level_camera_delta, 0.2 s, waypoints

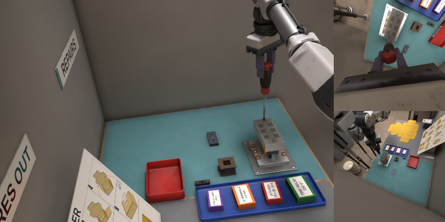R 226 505 965, 0 100 0, -80 0 -60, 31. Base. Camera 785, -7 53 84, 99 13 0

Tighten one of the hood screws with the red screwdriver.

R499506500501565500491 B500500500
